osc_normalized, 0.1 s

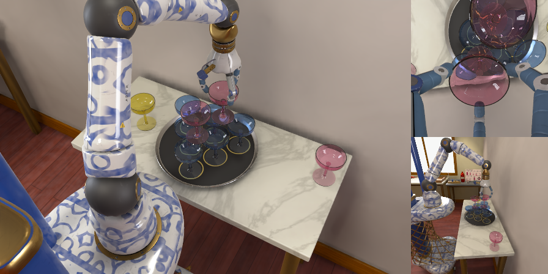R 519 -16 252, 0 0 -100, 65 76 0, 80, tips 0 -49 146, 42 24 146, -41 23 146. Base. Camera -230 -405 1011, 56 34 -75, 49 -87 -3

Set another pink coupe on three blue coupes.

[-0.002, 0.002, -0.031, 0.000, 0.000, 0.000, 0.09, 0.000, 0.000, 0.000, 0.000, 0.000, 0.000, 0.000, 0.000, 0.000, 0.000, 0.000, 0.000]
